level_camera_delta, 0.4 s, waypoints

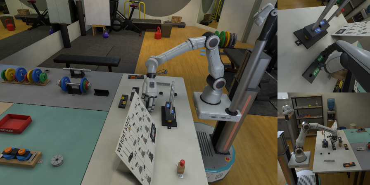R 96 766 1016, -18 96 22, 9 24 -97, 66, tips 26 54 177, 30 144 178, 6 138 178, -14 53 84, -30 54 77. Base. Camera 807, 1 56 83, 100 -3 0

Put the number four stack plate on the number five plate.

R504500557501500500503t499499500i499503499m500506499r500500499l501500501 B500500500
